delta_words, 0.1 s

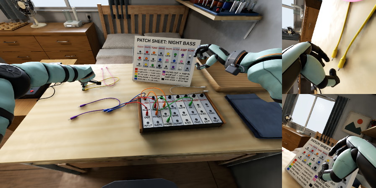R 217 222 383, -54 73 42, -9 -55 83, 13, tips 14 22 91, 14 57 91, 5 37 62. L -379 485 493, -44 88 -17, 37 0 -93, 12, tips 15 -22 90, 14 -57 92, 5 -36 62. Base. Head -3 38. Camera 1319, 1 74 67, 100 -1 0

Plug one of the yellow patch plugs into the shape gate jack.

R right 0 open 1t500500499i500500500m500500500 L down 2 away 1 tipaway 0 open 1t501500500i500499500m500500500 B500500500 E500500
